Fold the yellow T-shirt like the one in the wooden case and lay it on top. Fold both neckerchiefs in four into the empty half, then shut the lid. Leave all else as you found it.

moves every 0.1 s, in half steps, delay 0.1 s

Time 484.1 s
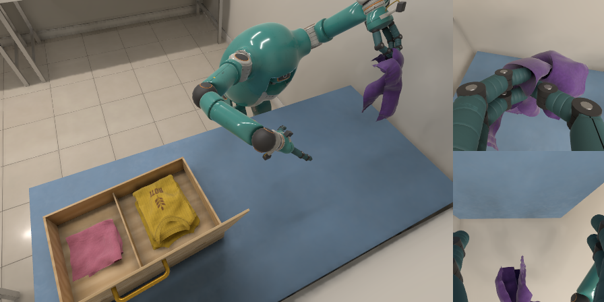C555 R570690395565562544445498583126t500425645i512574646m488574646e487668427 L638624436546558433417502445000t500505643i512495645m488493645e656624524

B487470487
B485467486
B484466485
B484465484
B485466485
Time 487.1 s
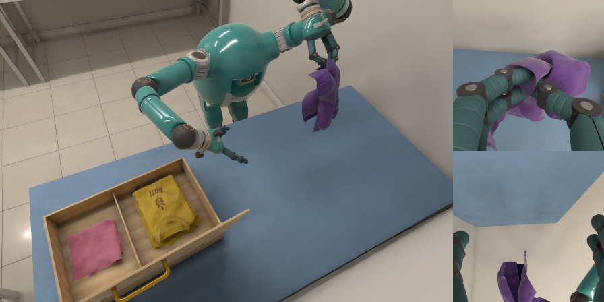C555 R520689393569562537455498589126t500425645i512574646m488574646e437667431 L588630425538558428411502454000t500505643i512495645m488493645e618626510

R529496511 L507538505
R532494510 L508542506
R533494512 L508544506
R533496512498502499500 L508544506
R532496513 L508546506
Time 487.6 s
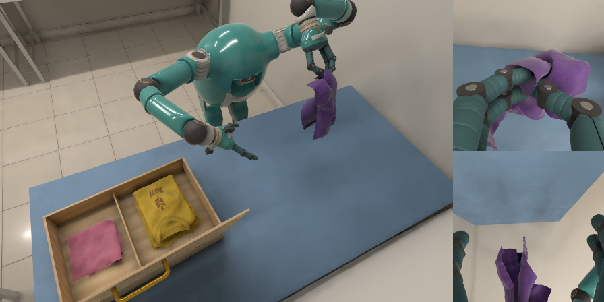C555 R529688396570562536456498590126t500425645i512574646m488574646e440667430 L590641427538558428411502454000t500505643i512495645m488493645e625630511

R531494512 L507542505
R530494509 L508540503
R529496508500502500500 L508536503500502500500
R525496510 L507532505
R520496510 L504528505
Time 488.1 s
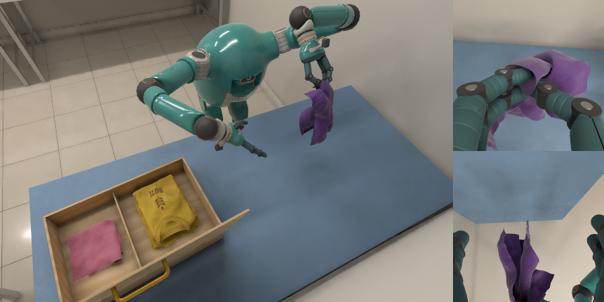C555 R537687398570562535457498590126t500425645i512574646m488574646e443666429 L592652428538558428411502455000t500505643i512495645m488493645e630634511

R515496506 L503522502
R512498504 L504516501
hold
L500502500
hold
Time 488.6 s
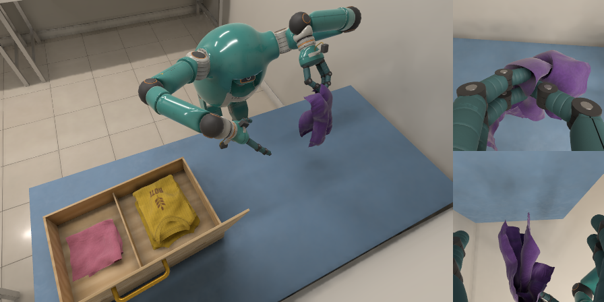C555 R539686399570562535457499590126t500425645i512574646m488574646e444666428 L593655428538558428411502455000t500505643i512495645m488493645e631635511

hold
hold
hold
R504502501501500498500t500501500i500499500m500499500
R508504503502500497500t500502500
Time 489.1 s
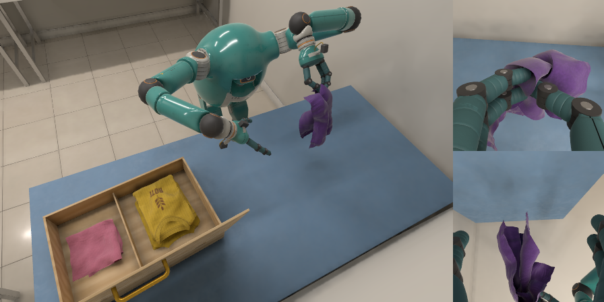C555 R539686399570562535457498590126t500425645i512574646m488573646e444666428 L592655428538558428411502455000t500505643i512495645m488493645e631635511

R511508505501500496500t500505502i500496501m500496501
R513510507501502496500t500504500i500497500m500497500
R514510508502502494500t500505502i500496502m500496502
R514510508503500492500t500512503i500491503m500491503
R517512510503500492500t500502500i500499500m500499500e501502498
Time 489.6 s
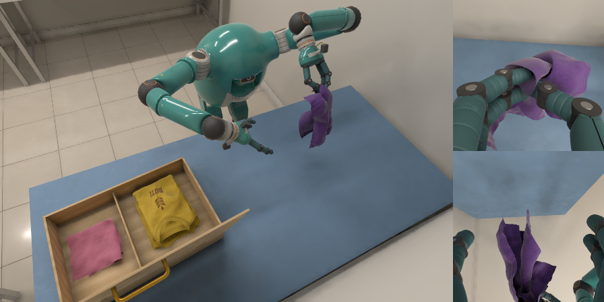C555 R543689401574558535457499590118t500433647i512568648m488568648e443668428 L592655428537558428411502455000t500505643i512495645m488493645e631635511

R522514511503500492500t500507501i500494501m500493501 Le498494506
R523516512504500491500t500496498i500503498m500503498
R523518512505500489500t500499498i500496498m500500498
R526518511505502489500t500500498i500499498m500500498
R528520513503502490500t500503499i500495499m500494499 L500500500
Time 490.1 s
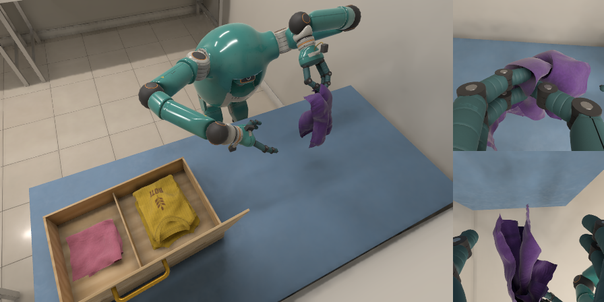C555 R550693404579549537458499591112t500435646i512563647m488565647e444670427 L592655428537558428411502455000t500505643i512495645m488493645e631635512

R528520515504500488500t500504500i500496500m500496500
R528520515505500489500t500507500i500492500m500492500
R531522515507502487500t500509500i500495500m500495500
R533522516505502486500t500509500i500493500m500492500
R531522515505500486500t500507500m500495500
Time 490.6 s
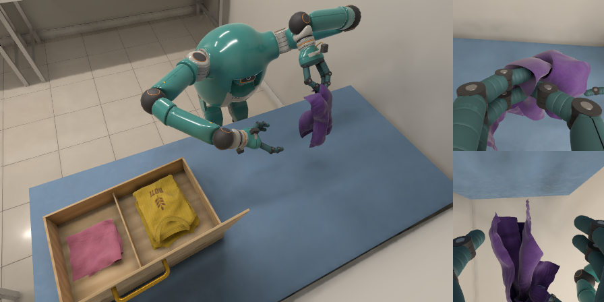C555 R558698408584539538459500591093t500446646i512555647m488556647e445676425 L592655428537558428411502455000t500505643i512495645m488493645e631635512

R531522515505500489500t500506500i500492500m500492500
R533520516504500491500t500505500i500495500m500495500
R534516517504500491500t500506500i500492500m500492500
R534514517504500491500t500506500i500495500m500495500
R533514516503500492500t500506500i500495500m500495500
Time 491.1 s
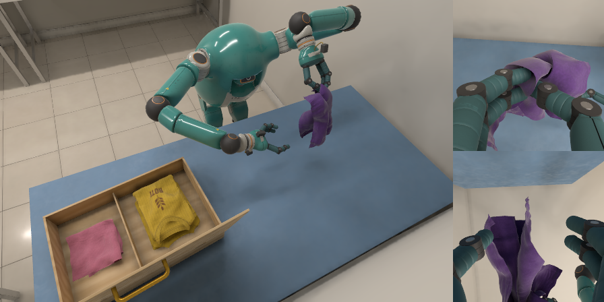C555 R567703413587529540458500591075t500454646i512546647m488546647e449682422 L592655428538558428411502455000t500505643i512495645m488493645e631635512

R531514515502500494500t500506500i500495500m500495500
R531512515502500494500t500506500i500495500m500495500
R530512514502502494500t500504500i500495500m500495500
R528512513503502495500t500505500i500495500m500495500e516512494
R526510511503500495500t500505500i500495500m500495500e519510494
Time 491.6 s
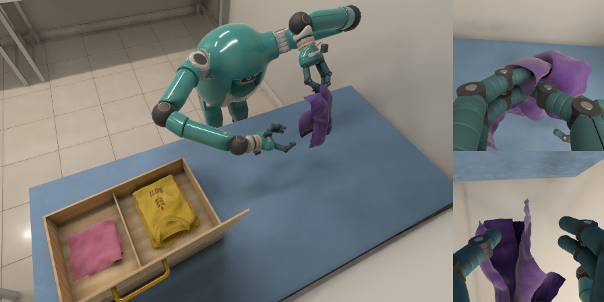C555 R575706416589523540459500591060t500462646i512539647m488539647e454687420 L592655428538558428411502455000t500505643i512495645m488493645e631634512

R523510512502500494500t500505500i500495500m500495500
R520510510501500496500t500504500i500495500m500495500
R519508508501500496500t500504500i500495500m500495500
R517506507502500497500i500495500m500495500
R514506508t500507498i500495499m500495499
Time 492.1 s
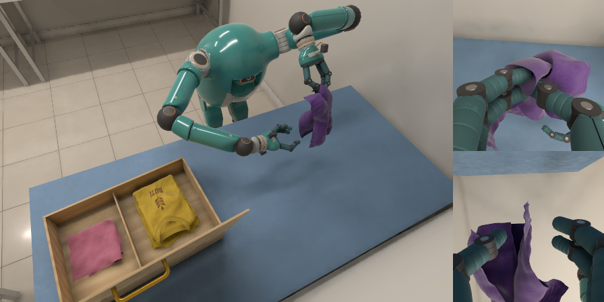C555 R581709419590518541459500591047t500468646i512532647m488532647e458691419 L592655428538558428411502455000t500505643i512495645m488493645e631635512

R513504507501500498500t500501500i500497500m500497500
R509504504500500497500t500506499i500496499m500496499
R506502502t500498500i500499500m500499500
Rt500498500
hold
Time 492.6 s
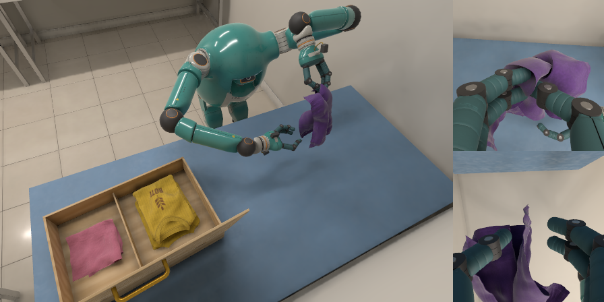C555 R583709420590517541459500591040t500471645i512528646m488528646e460692419 L592655428537558428411502455000t500505643i512495645m488493645e631634512

hold
R503500502t500501500
R508500503t500500501
R513502507t500503500i500497500m500498500
R515502506t500501500i500499500
R519502508t500505499i500497500m500497500
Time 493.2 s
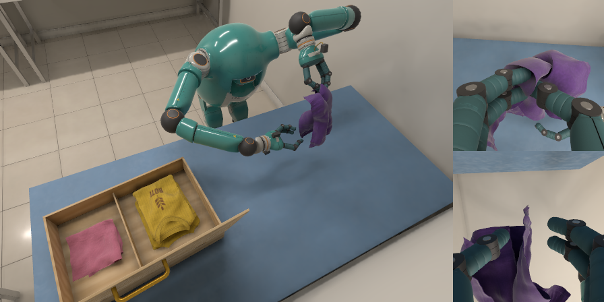C555 R585710421590517541459500591039t500471646i512527646m488528646e462693418 L592655428538558428411502455000t500505643i512495645m488493645e631635512

R520502510t500501500i500499500m500499500
R522502511t500504499i500497500m500498500
R523502509t500500501i500499500
R523504509t500503500i500498500m500498500
R522504511t500500501m500499501
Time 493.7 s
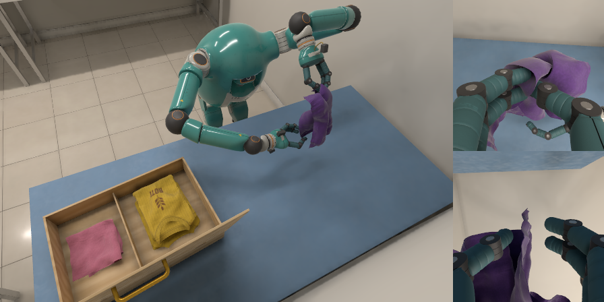C555 R591710423590517541458500591034t500474645i512525646m488525646e467693417 L592655428538558428411502455000t500505643i512495645m488493645e631634512

R519502508t500503499i500498500m500498500
R517502507t500501500i500501500m500501500
R514502505t500499500i500500501m500499500
R509500504
Rt500499500
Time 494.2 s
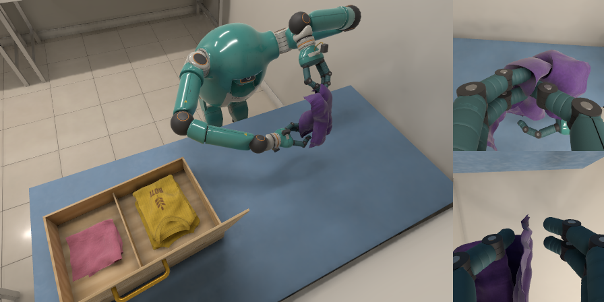C555 R596711425590517541459500591032t500476645i512524647m488524646e471694417 L592655428538558428411502455000t500505643i512495645m488493645e631634512

R502500501
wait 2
Rt500503500i500497499m500498500
Rt500504499i500495498m500497499
Rt500502500i500498499m500498500
Rt500505499i500496499m500496499
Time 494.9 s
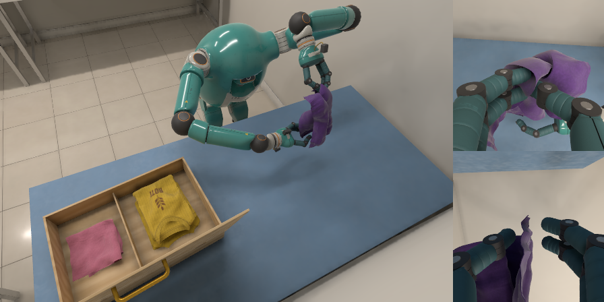C555 R596711426590517541459500591026t500478645i512521646m488521646e471694417 L592655428537558428411502455000t500505643i512495645m488493645e631635512

Rt500502501i500499501m500498501
Rt500504499i500497500m500497500
Rt500512495i500491497m500491497
Rt500503499i500498499m500498499
Rt500506499i500496499m500495499
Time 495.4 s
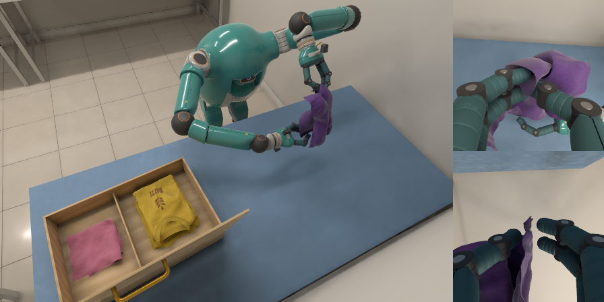C555 R596711426590517541459500591010t500487642i512514644m488514645e471694417 L592655428537558428411502455000t500505643i512495645m488493645e631635512

Rt500496502i500503501m500502501
Rt500505499i500496499m500496499
Rt500498501i500502501m500502501
Rt500504499i500497500m500497500
Rt500496502i500503502m500503502
Rt500505499i500496499m500496499
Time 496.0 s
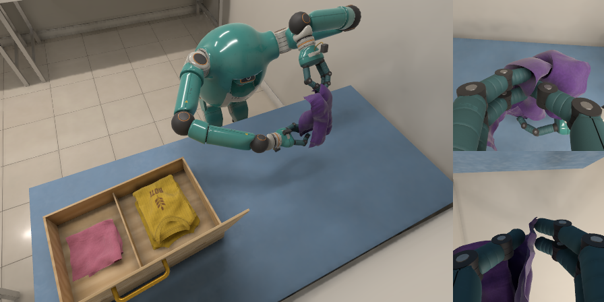C555 R596711426590517541459500591010t500487644i512515646m488514646e471694417 L592655428537558428411502455000t500505643i512495645m488493645e631635512

Rt500497502i500500501m500500501
Rt500502499i500498499m500497499
Rt500498502i500500501m500499501
Rt500504499i500498499m500497499
Rt500511496i500492498m500492497
Rt500501501i500497501m500498501
Rt500496502i500501502m500503502
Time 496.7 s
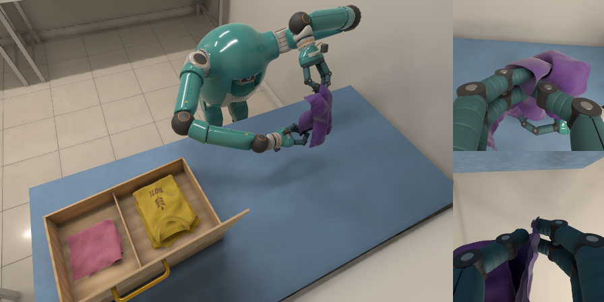C555 R596711426590517541459500591000t500494643i512509645m488508645e471694417 L592655428537558428411502455000t500505643i512495645m488493645e631635512

Rt500502500i500498500m500498500
Rt500513494i500491496m500490496
Rt500502501i500497500m500497500
Rt500495502i500498501m500498501
Rt500501500i500499500m500498500
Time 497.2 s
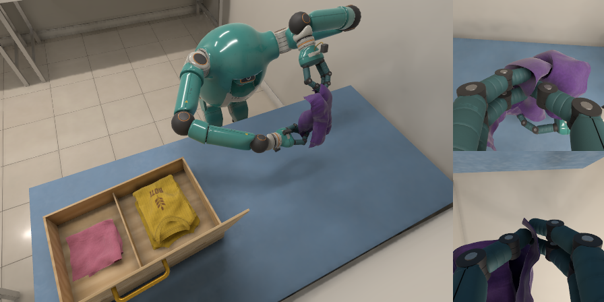C555 R596711426590517541459500591000t500493644i512507646m488507646e471694417 L592655428537558428411502455000t500505643i512495645m488493645e631634512

Rt500514493i500489495m500489495
Rt500525485i500482490m500482490
Rt500526483i500480489m500480488
Rm500480489
Rt500523485
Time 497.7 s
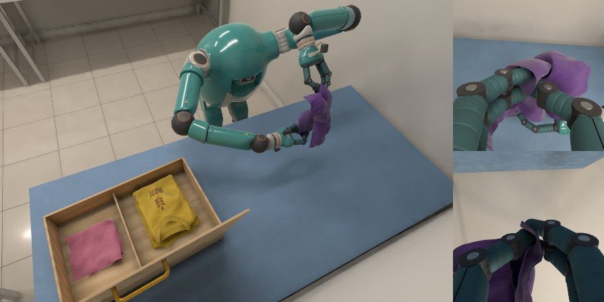C555 R596711426590517541459500591000t500497643i512503644m488505645e471694417 L592655428537558428411502455000t500505643i512495645m488493645e631635512

hold
hold
hold
hold
hold
